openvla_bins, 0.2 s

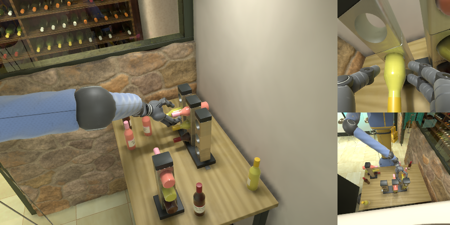R 28 0 1384, 69 6 72, 30 88 -37, 59, tips 0 -41 177, 15 40 178, -15 41 178. Base. Camera 1010, -8 -79 -61

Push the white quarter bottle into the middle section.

107 134 124 128 128 128 102 128 128 128 128 128 128 128 127 128 128 128 128
